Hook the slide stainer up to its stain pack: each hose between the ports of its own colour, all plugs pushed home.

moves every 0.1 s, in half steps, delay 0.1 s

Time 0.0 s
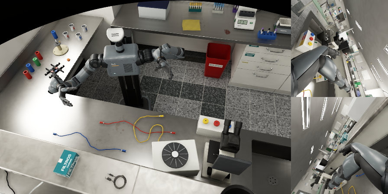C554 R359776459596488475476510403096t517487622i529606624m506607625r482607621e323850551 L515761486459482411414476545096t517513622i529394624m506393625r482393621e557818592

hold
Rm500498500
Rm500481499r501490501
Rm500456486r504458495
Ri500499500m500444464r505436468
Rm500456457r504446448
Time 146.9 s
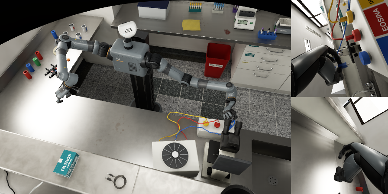C554 R331805473478595520420494440015t517524608i526568609m506544575r487540567e334746563 L633826424537529412587522544002t516468607i525443609m506455563r486457556e563822519

L494524499498498499500t503493497i499507495
hold
hold
hold
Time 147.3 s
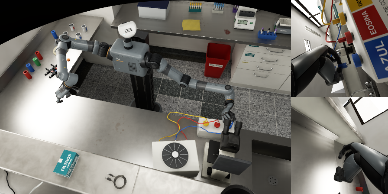C554 R331805473478595520420494440015t517524608i526568609m506544575r487540567e334746563 L632831423538527412587522544002t516468607i525443609m506455563r486457556e561825519

hold
hold
L495510498500500504500
L492522494499500508500
L494520495497500507500
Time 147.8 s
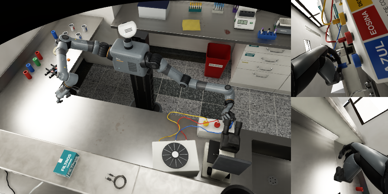C554 R331805473478595520420494440015t517524608i526568609m506544575r487540567e334746563 L632831423538528412587523544002t516468607i525443609m506455563r486457556e561825519

L498510499
L500506500
L499506502
L499508502502500501500
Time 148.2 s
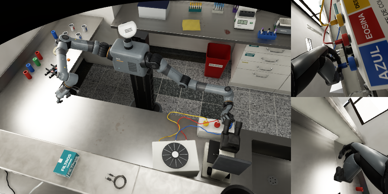C554 R331805473478595520420494440015t517524608i526568609m506544575r487540567e334746563 L631834423537528411586526544002t516468607i525443609m506455563r486457556e560826519

L501512503t503492496i499508495
L500516504t504490496i499510495
L499518506502500501500t504489495i499511494
L501520507504500502500t505487494i499513493
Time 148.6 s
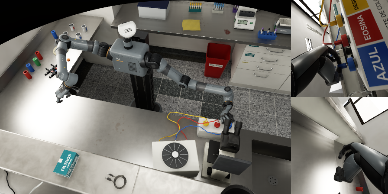C554 R330805473478595520420494440015t517524608i526568609m506544575r487540567e334746563 L631835423537528411586526544002t516468607i525443609m506455563r486457556e560826519

L502520505t505485493i499514491
L501518503t506484492i499515490
hold
hold
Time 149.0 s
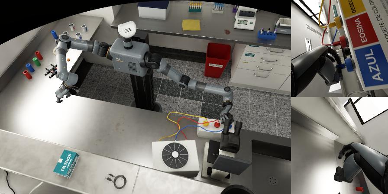C554 R330805474478595520420494440015t517524608i526568609m506544575r487540567e334746563 L631837424536529412586526544002t515467607i525443609m506455563r486457556e560827519

hold
hold
L503518499
L502522496t507482490i499517488
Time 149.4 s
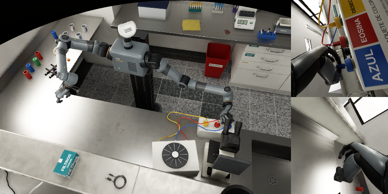C554 R330805474478595520420494440015t517524608i526568609m506544575r487540567e334746563 L631837424537529412586526544002t515467607i525443609m506455563r486457556e560827519

L502524496
L503528499
L504528500
L504530502504498502500
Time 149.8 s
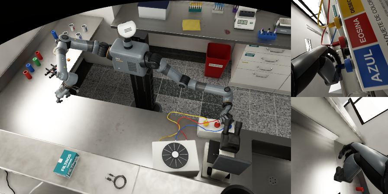C554 R330805474478595520420494440015t517524608i526568609m506544575r487540567e334746563 L630838424537529412586526544001t514467607i525443609m506455563r486457556e560826519

L504528502
hold
hold
L504522500
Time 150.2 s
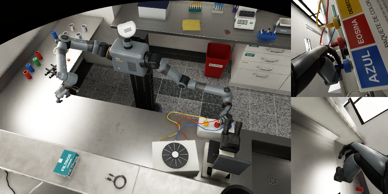C554 R330805474478595520420494440015t517524608i526568609m506544575r487540567e334746563 L630839424537529412586525545001t513467607i525443609m506455563r486457556e559827519

hold
Lt508486493i499513492
L504516500t503495498i500505498
L502512501t500501500i500499500
L500506500500500500500t500502500
L500498500t500501500
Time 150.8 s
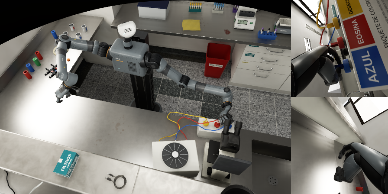C554 R330805474478595520420494440015t517524608i526568609m506544575r487540567e334746563 L630839424537530412586525545002t513467607i525442609m506455563r486457556e559827519

L500492500t500501500
Lt500504500i500496500
Lt502507501i501490500m500501505r500502504
R499500502 L498500499t503505500i501490499m500502507r500501505
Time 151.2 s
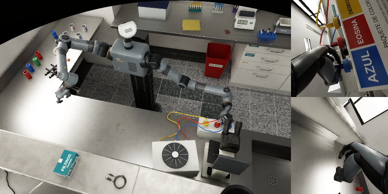C554 R331805473478595520420494440015t517524608i526568609m506544575r487540567e334746563 L630839424537530412586525545004t513469607i525441609m506455563r486457556e559828520

Li500495500m500501509r500500506
L501500498501502503500t502501500r500501506
L503488497502506514500m500499504r500501505
L504472495504510526500i500501500m500499503r500501504
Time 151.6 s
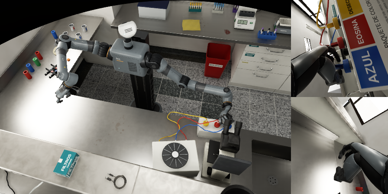C554 R331805473478595520420494440015t517524608i526568609m506544575r487540567e334746563 L630839424537530412586526544013t516474607i526432609m506457572r487458563e559828519

L506466496505512533500
L508470497506512531500m500500501
R501500498 L505482498504508520500
L502494501
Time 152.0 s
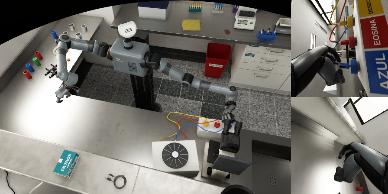C554 R331805473478595520420494440015t517524608i526568609m506544575r487540567e334746564 L631833423522539410582543538013t517474607i526433609m506456575r487459566e565815514

hold
L499498502500500500500
Lt501500500
L497502497
